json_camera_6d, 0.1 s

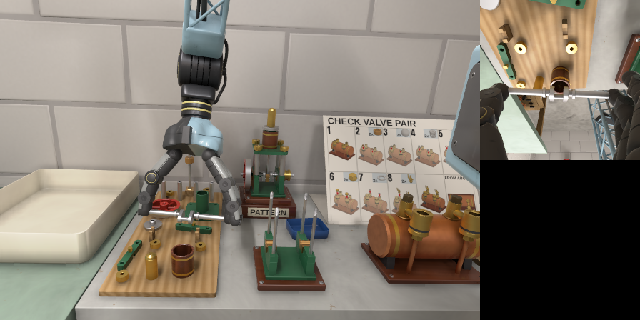R -100 95 560, -8 100 -5, 99 7 -8, 142, tips 0 -85 176, 30 94 176, 0 80 179, -30 94 176. Base. Camera 376, 4 -96 -29
{"arm": {"position": [-0.100, 0.095, 0.560], "rotation": [0.075, 0.053, 0.996, 0.994, 0.073, -0.079], "gripper": 0.142, "thumb": [0.000, -0.085, 0.176], "index": [0.030, 0.094, 0.176], "middle": [0.000, 0.080, 0.179], "ring": [-0.030, 0.094, 0.176]}, "base": [0.000, 0.000, 0.000]}

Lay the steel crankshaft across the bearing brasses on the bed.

{"arm": {"position": [-0.099, 0.075, 0.555], "rotation": [0.075, 0.054, 0.996, 0.994, 0.072, -0.079], "gripper": 0.127, "thumb": [0.000, -0.071, 0.181], "index": [0.030, 0.094, 0.176], "middle": [0.000, 0.057, 0.183], "ring": [-0.030, 0.094, 0.176]}, "base": [0.000, 0.000, 0.000]}
